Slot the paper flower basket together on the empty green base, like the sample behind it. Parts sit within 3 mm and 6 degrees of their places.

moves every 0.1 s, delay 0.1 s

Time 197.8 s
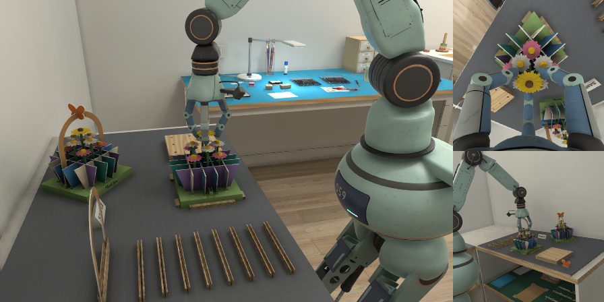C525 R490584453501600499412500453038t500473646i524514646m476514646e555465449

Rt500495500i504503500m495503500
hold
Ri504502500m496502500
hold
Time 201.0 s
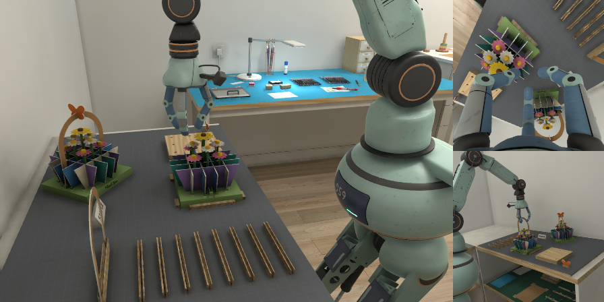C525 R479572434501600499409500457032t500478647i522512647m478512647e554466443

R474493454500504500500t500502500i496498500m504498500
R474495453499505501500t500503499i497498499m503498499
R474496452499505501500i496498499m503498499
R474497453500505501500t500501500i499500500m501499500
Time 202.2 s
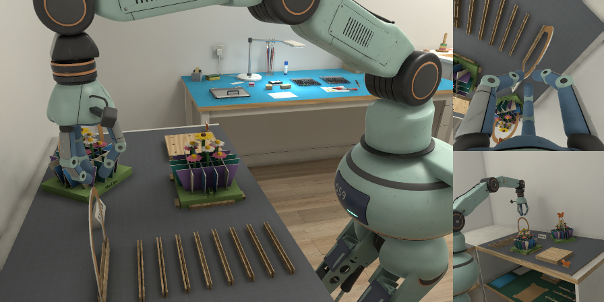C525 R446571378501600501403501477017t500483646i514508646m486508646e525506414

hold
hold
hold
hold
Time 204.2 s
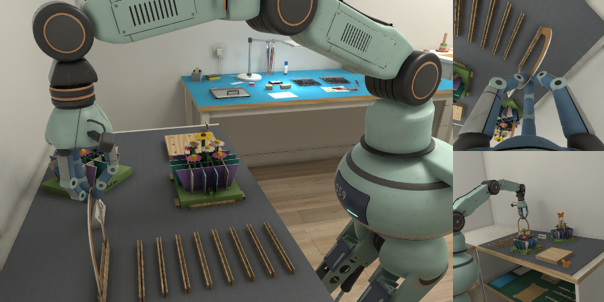C525 R445579376500600500403500476004t500490648i508506648m491506647e523508413

Rt500515493i486491490m515491491
R500499500t500519490i481488485m521488486
R500491500m519488486
R500481500i482487485m518488487
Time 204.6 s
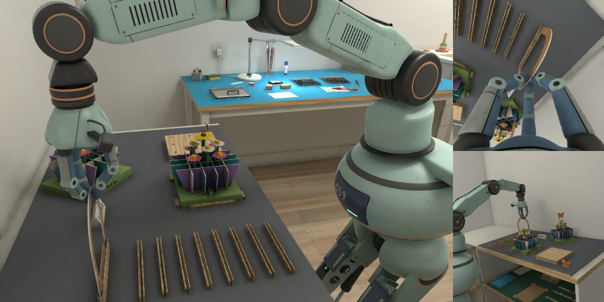C525 R445579376500600500403500476000t500492647i505505646m494505646e523508413

R500473501
R502471505i483488487
R508474516
R514479527
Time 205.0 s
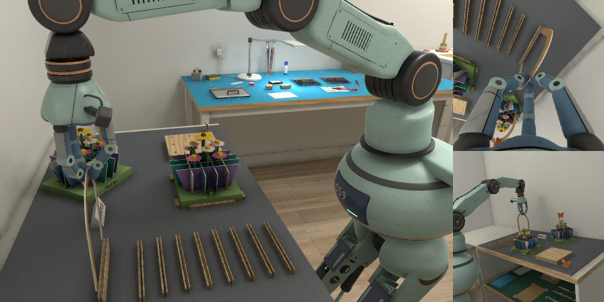C525 R445568377500600500403500476000t500492647i505504646m494505646e524506414

R519481537
R521482543
R522483544
R522484545
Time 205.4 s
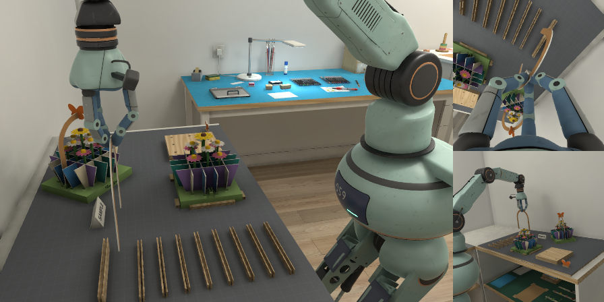C525 R453560392500600500403500476000t500492647i505504646m494505646e534487424

R522485545
R523485545
R523486545
R523487545
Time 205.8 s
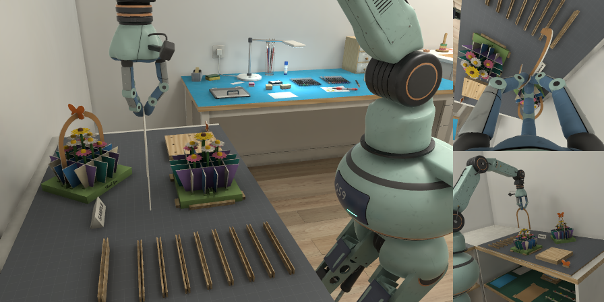C525 R464553411499600499403499476000t500492647i505504646m494505646e546472435

R522487544
R522487546
R522488546
R523489546
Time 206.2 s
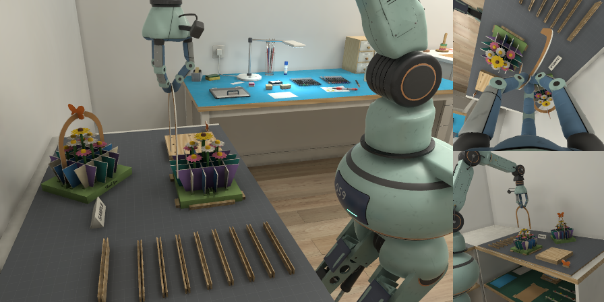C525 R474547431499600499403499476000t500492647i505504646m494505646e558464443

R522491543501501499500
R520493539
R514500529
R509508519
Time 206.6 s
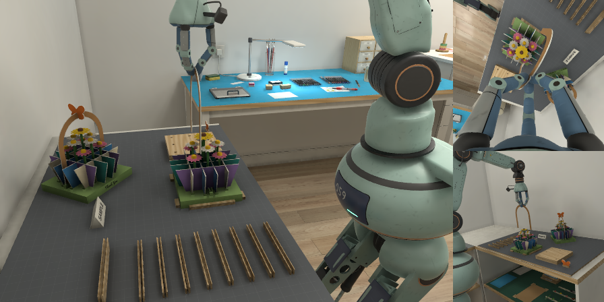C525 R485543450500600499403500477000t500492647i505504646m494505646e569459448

R504519509
R501528503
R499526500
R500519499
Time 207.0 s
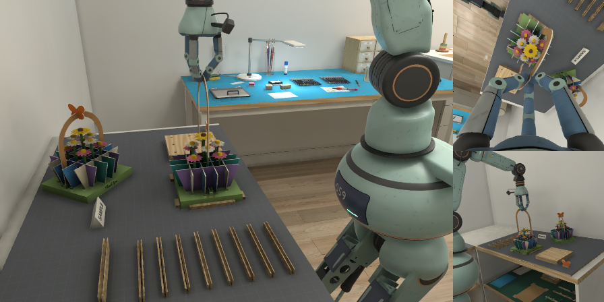C525 R487551455500600500403500477000t500492647i505504646m494505646e569459448

R500510500
hold
hold
hold
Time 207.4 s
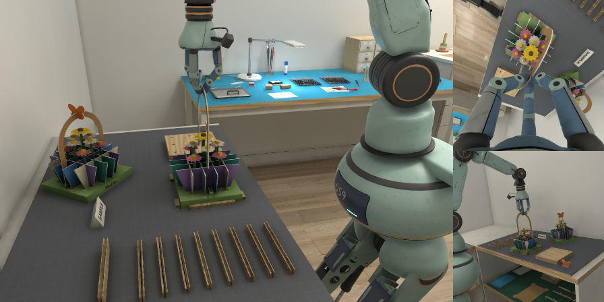C525 R487556455500600500403500477000t500492647i505504646m494505646e567460448

hold
hold
Ri483489487
hold
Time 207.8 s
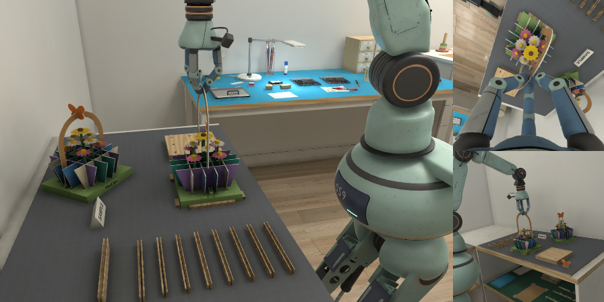C525 R487556455500600500403500477000t500492647i505504646m494505646e567460448

hold
R502505495504499500500
R504511491507498500500
R503519492505499500500
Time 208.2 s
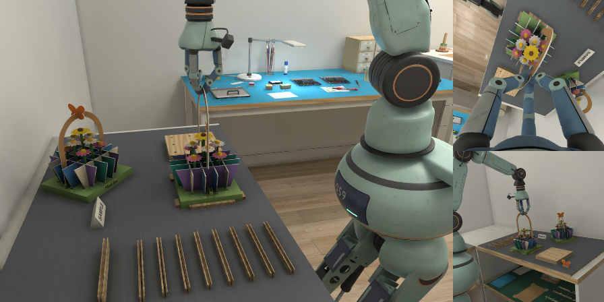C525 R487557455500600502403501477000t500492647i505505646m494505646e567460448

R502524497
R500522500
R500515501
R500508500
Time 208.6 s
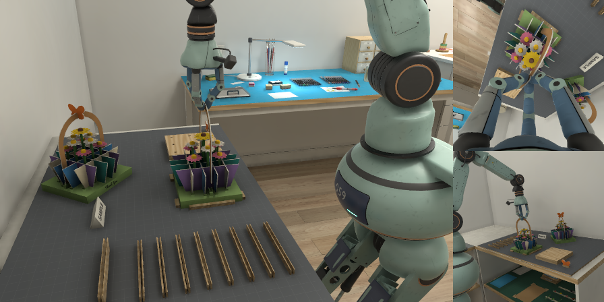C525 R488566453500600507403502476000t500492647i505505646m494505646e564461447

hold
hold
hold
hold
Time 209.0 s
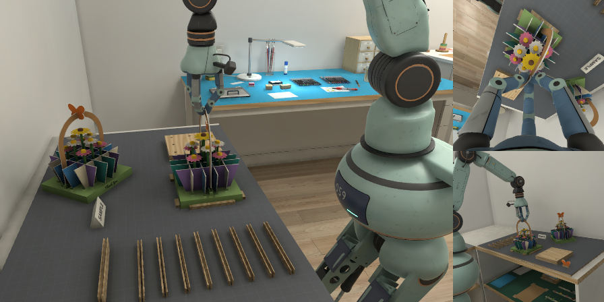C525 R488568453500600507403502476000t500492647i505505646m494505646e563461447

hold
Rt501517490i483490488
hold
hold
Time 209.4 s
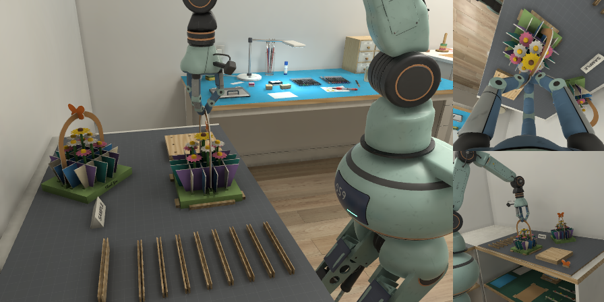C525 R488568453500600507403502476000t500492646i505505646m494505646e563461447

Rt501517490i483488486
R500502501t501517490
R500504501t501517490
R500505500t501517490
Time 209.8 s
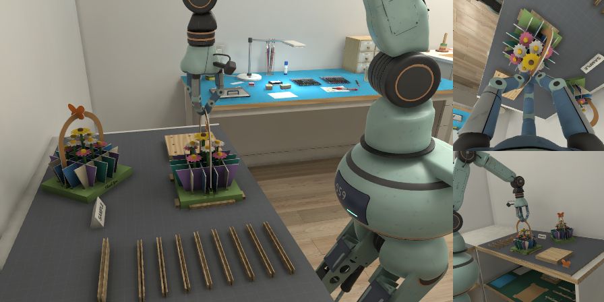C525 R488568453500600507403502476000t500492646i505505646m494505646e563461447

R500505500501500501500t501517490
R500504500t501517490
R501503499499500500500
R501504498498500499500
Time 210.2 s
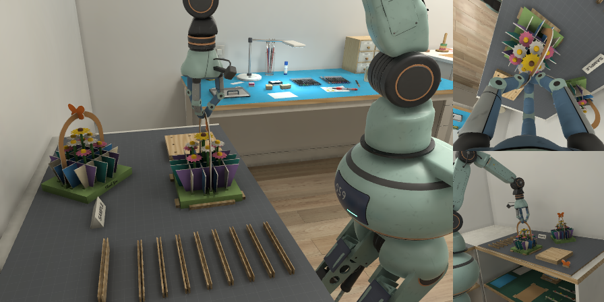C525 R488570453500600508403501476000t500492646i505505646m494505646e562462447

R500504499498500499500
R500503500
R500503501499500500500
R499503502498500500500
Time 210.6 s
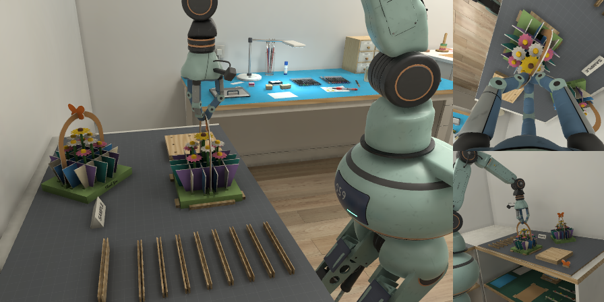C525 R488571453501600505403502476000t500492646i505505646m494505646e561462447

R499503503498500499500
R499504504498500499500
R499505504
R499505504499500500500
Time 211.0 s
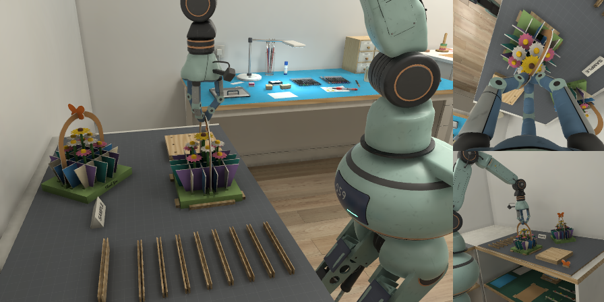C525 R488573454501600502403502476000t500492646i505505646m494505646e560463448

R499504503
hold
hold
hold
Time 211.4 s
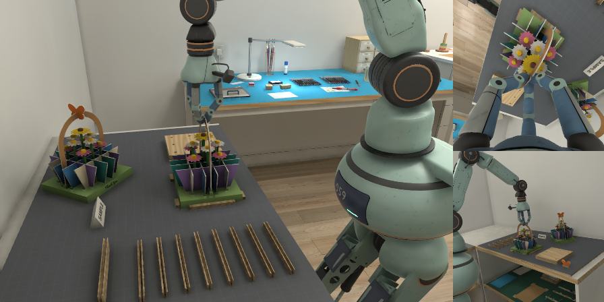C525 R488574455501600501403502476000t500492646i505505646m494505646e559463448

hold
hold
Rt501511494i488492492m512492492
Rt500503498i497498498m503498498
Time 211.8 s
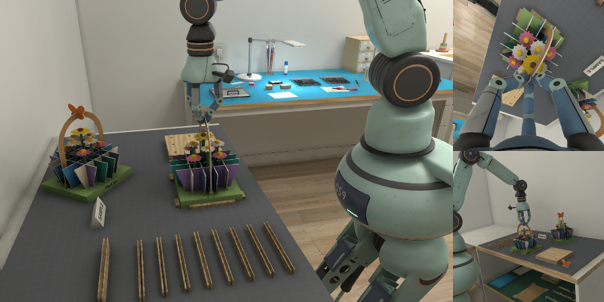C525 R488574455501600501403502476000t500492646i505505646m494505646e559463449

Rt500498500i501501500m499501500
Rt500497500i503502500m497502500
Rt500494500i506503500m494503500
R500501500t500492500i507503500m494502500
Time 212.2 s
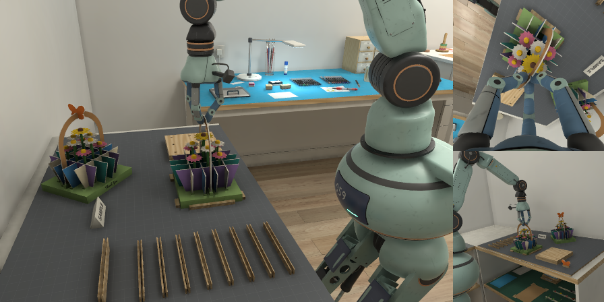C525 R488574455501600501403502476004t500490647i507506646m492506646e559463448

Rt500494500
Rt500497500i504501501m497501501
R500497500
R500487500t500501500
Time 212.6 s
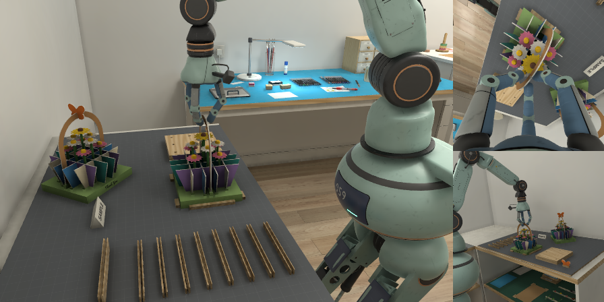C525 R488574455501600501403502476017t500483647i513509646m487508646e559463448

R500479501
R500477505
R499482513499500500500
R498492527498500500500
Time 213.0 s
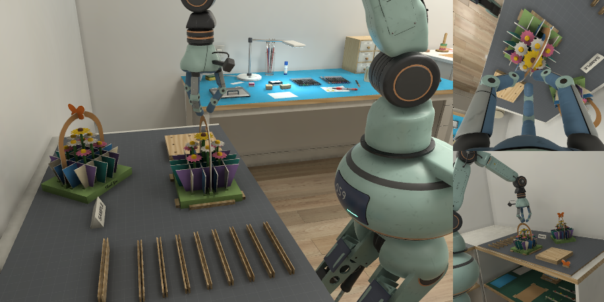C525 R488567456501600501403502476017t500483647i514509647m486509647e562462449

R498504540498501499500
R497512548497501499500
R496516551497500499500
R497519552498500499500
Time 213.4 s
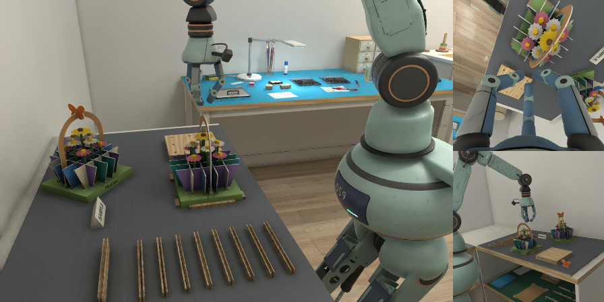C525 R487567471502600497403501477017t500484647i514509647m486509647e560463454

R497520551498500499500
R497521551497500500500
R497521550497500500500
R497522550498500500500
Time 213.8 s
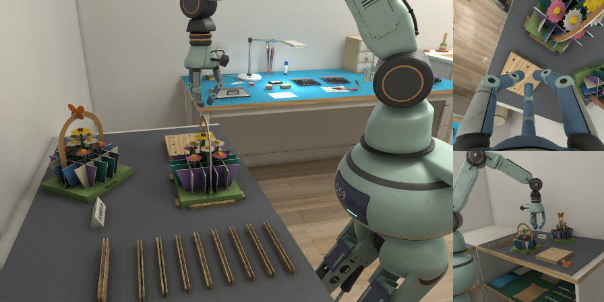C525 R486576494503600492403501476017t500484647i514509647m486509647e551469465

R497523549498500500500
R497523548498500499500
R497524550498500499500
R497524549498501500500
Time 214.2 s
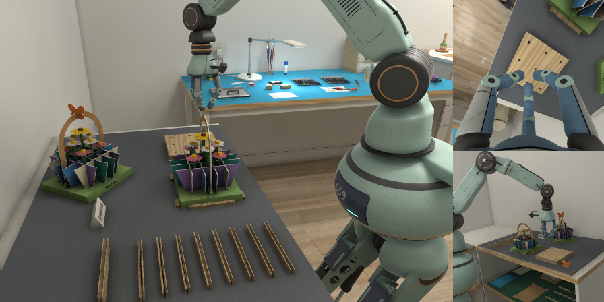C525 R485586516504599487403501476017t500484647i514509647m486509647e543479479

R497525548497501500500
R498526548497500500500
R498526547498500500500
R497524542498500500500
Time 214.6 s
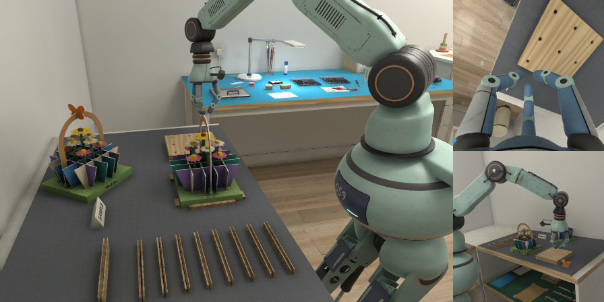C525 R484597538504598482403500477017t500484647i514509647m486509647e537494495

R498522536
R499517524500500500500
R499512513
R499506505
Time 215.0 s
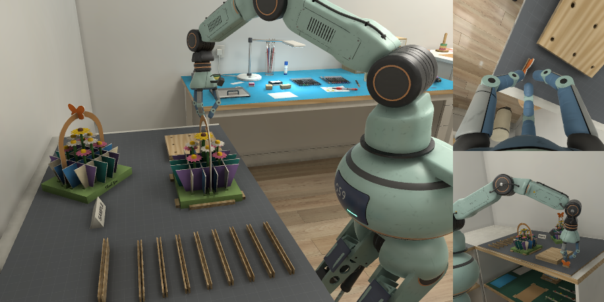C525 R484606553505598480403500477017t500484647i514509647m486509647e535510506

R500501501500500500500
hold
hold
hold
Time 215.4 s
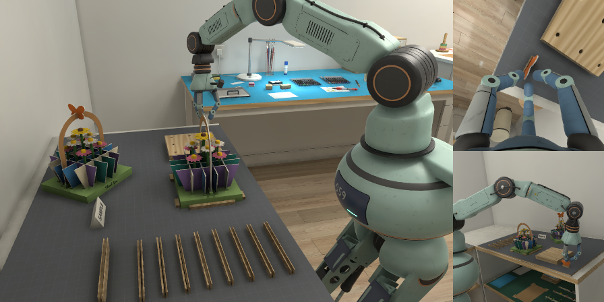C525 R484607554505598480403500477017t500484647i514509647m486509647e535512508

R500506499
R500511498
R499512498
R499510499
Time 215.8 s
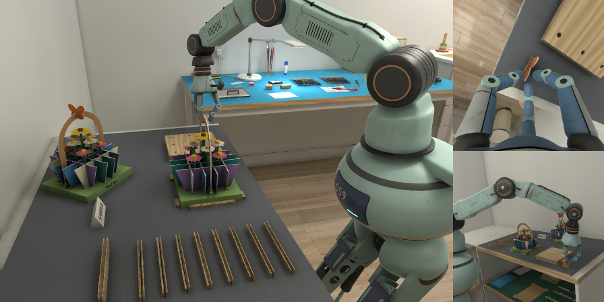C525 R484610554505598480403500477017t500484647i514509647m486509647e534513508

R500506500
hold
hold
Rt500505500i495497500m504497500
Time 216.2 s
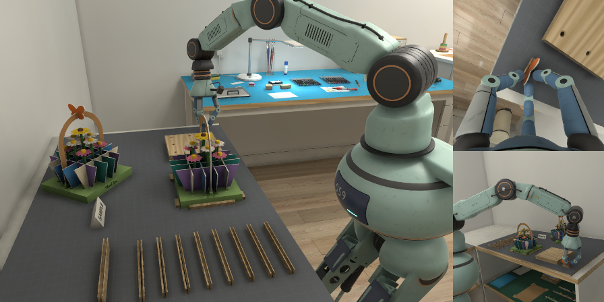C525 R484612554505598480403500477017t500484647i514509647m486509647e534515508

hold
Rt500505500i495496500m505497500
Rt500505500i495496500m505497500
Rt500505500i495497500m505497500
